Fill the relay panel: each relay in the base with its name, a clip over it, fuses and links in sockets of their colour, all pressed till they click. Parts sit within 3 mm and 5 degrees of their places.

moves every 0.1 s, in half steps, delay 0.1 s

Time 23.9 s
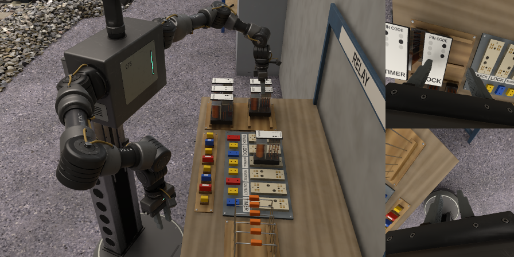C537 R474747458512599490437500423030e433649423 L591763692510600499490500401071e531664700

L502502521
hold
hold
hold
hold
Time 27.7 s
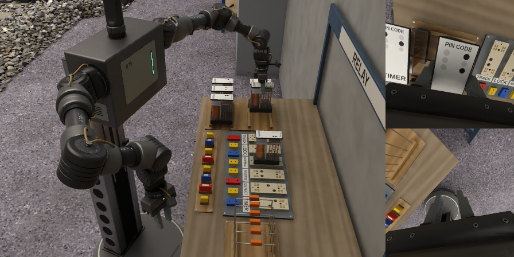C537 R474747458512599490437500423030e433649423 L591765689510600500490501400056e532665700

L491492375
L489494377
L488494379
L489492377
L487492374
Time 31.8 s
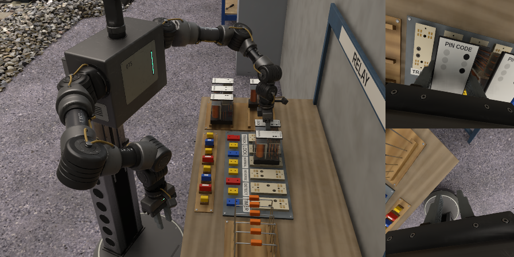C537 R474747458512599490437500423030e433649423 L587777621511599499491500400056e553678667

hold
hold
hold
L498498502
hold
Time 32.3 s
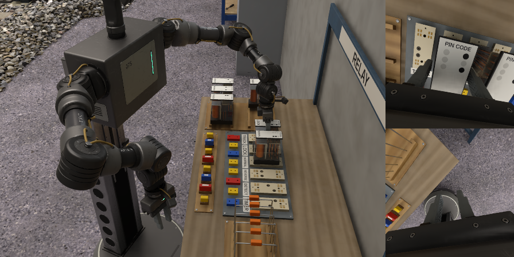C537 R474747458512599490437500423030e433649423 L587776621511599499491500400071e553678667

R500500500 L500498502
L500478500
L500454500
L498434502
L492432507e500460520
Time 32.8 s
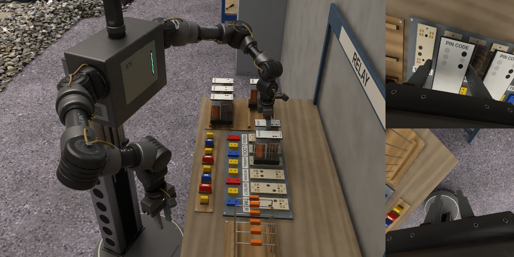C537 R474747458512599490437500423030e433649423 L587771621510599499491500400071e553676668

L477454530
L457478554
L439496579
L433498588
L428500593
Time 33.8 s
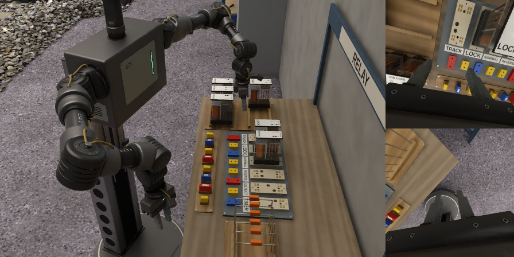C537 R474747458512599490437500423030e433649423 L560763653510599499491500400071e531665700

L429502591
L429502589
L435502582
L440502577e426464539
L452506561e441474528
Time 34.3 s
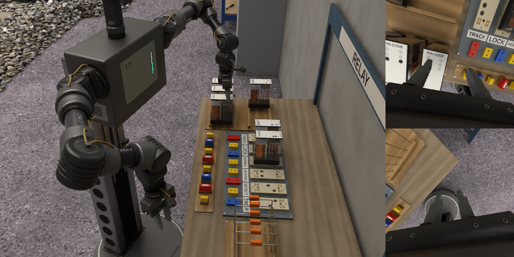C537 R474747458512599490437500423030e433649423 L543763675510599499491500400071e511655714

L466506542e459484518
L483506523
hold
hold
hold
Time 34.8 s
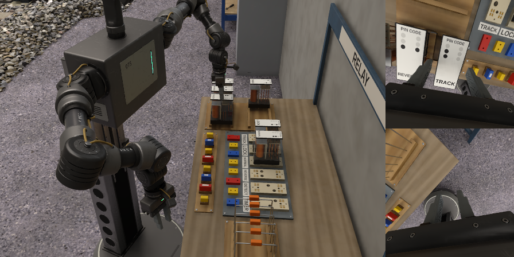C537 R474747458512599490437500423030e433649423 L537764682510599499491500400071e502651718

L500498500
L500514500
L500542500
L500562500
L500566500
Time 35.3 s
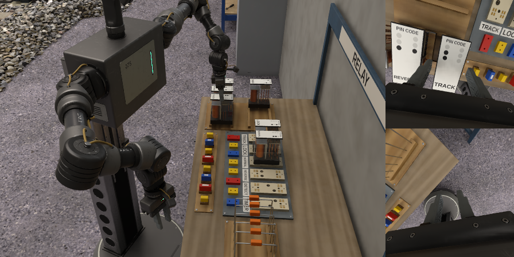C537 R473747458512599490437500423030e433649423 L537767682510599499491500400071e504653717

L502548500
L500524500500502500500
hold
hold
hold
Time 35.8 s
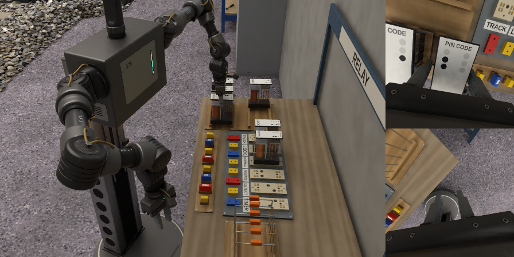C537 R474747458512599490437500423030e433649423 L537777682510599499490500401071e511657715

L500500500
hold
L500502500
L502502500
hold
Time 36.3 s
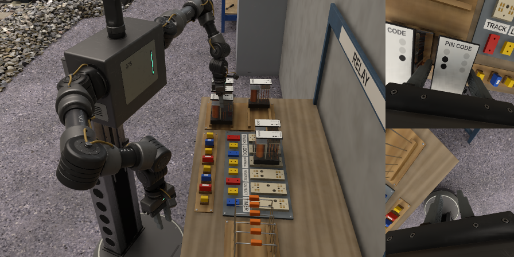C537 R474747458512599490437500423030e433649423 L537777682510599499490500401071e511657715

hold
hold
L500500500500500500474
hold
hold
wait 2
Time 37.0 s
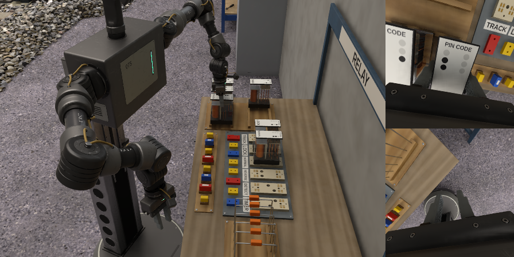C537 R474747458512599490437500423030e433649423 L537777682510599499490500401056e511657714

hold
L500486500
L500462500
L512438490
L530430474
L554436453
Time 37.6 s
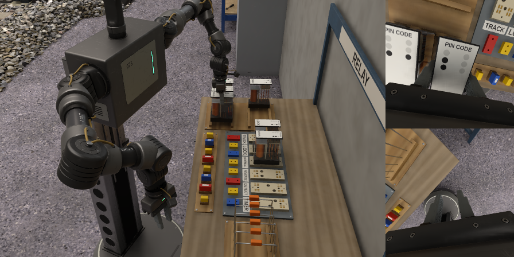C537 R474747458512599490437500423030e433649423 L538772682509600499490500401056e508655716

L578454435
L594476427
L601490422
L599494422
L595492423
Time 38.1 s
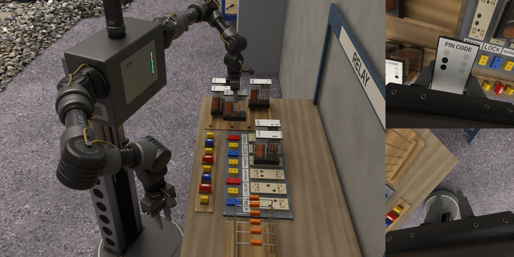C537 R474747458512599490437500423030e433649423 L557764668509600499490500401056e520660709

L593492422e579526430
L593494422e579522421
L590500426e571522422
L583510432e563524422
L563522448e547522435
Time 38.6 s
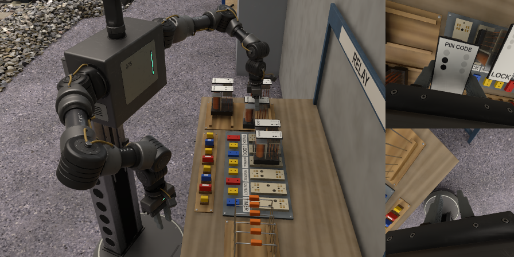C537 R474747458512599490437500423030e433649423 L580764650509600499490500401056e539667692

L535532471e528524455
L510528490e513518476
L498512500e504508493
Le500500498
hold
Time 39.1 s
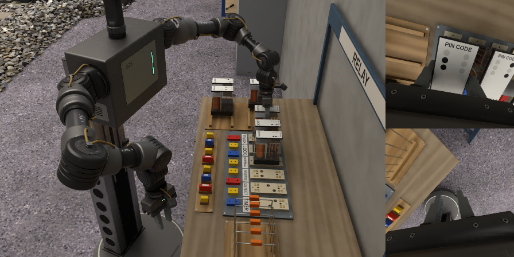C537 R474747458512599490437500423030e433649423 L589772643510600499490500401056e546672682

hold
hold
hold
L496492501
L494490501
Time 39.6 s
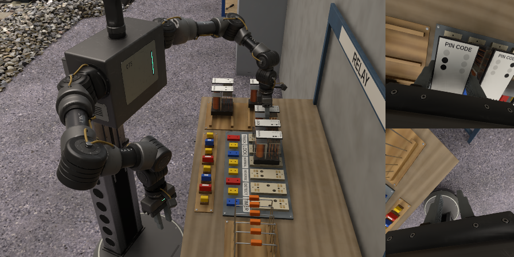C537 R474747458512599490437500423030e433649423 L589772643510600499490500401056e546672682

hold
hold
hold
L500504500
L502516500500498500500
L502526500
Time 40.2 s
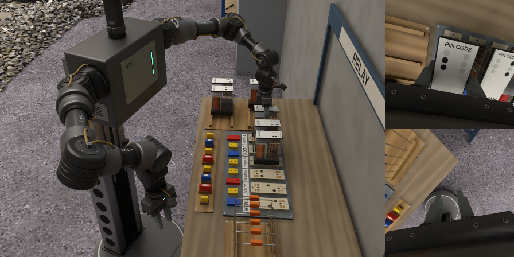C537 R474747458512599490437500423030e433649423 L589772643510599499490500401056e546672682

L500528498
L498534500
L498532500
L500538502
hold
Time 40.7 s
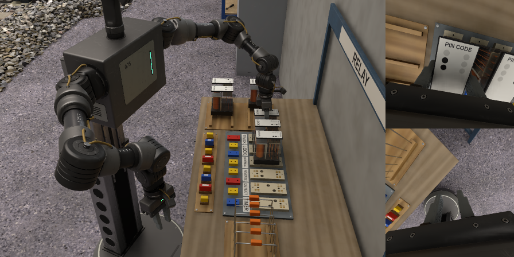C537 R473747458512599490437500423030e433649423 L589777643510600499490500400056e547675680

L500526502
L500512502
L500502502
L500494502
L500492502
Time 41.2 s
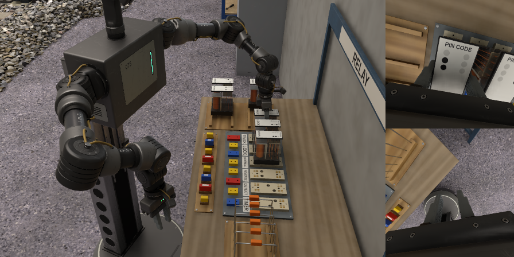C537 R474747458512599490437500423030e433649423 L589777643510599499491500400056e546675681

hold
hold
L500496502500500500515
hold
hold
hold
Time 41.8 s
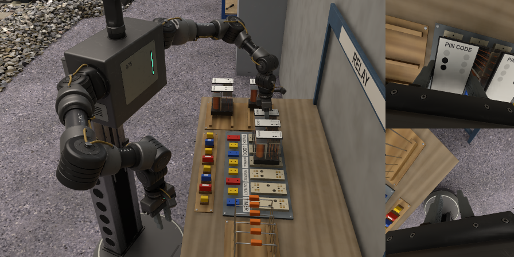C537 R474747458512599490437500423030e433649423 L589777643511599499491500400066e546675681

L498496500
L500476500
L500450500
L501432506
L498434516
